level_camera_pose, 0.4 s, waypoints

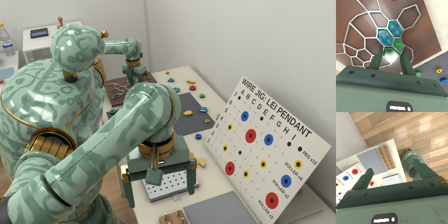R -40 498 445, 0 100 1, -97 1 -23, 110. L -194 782 1377, 1 100 0, 85 -1 -52, 48. Base. Camera 812, -3 56 83, 100 5 0
R490625361500600501403501477110 L452696594501600500585499448048 B500500500

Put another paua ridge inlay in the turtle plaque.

L453691594501600500586499449048
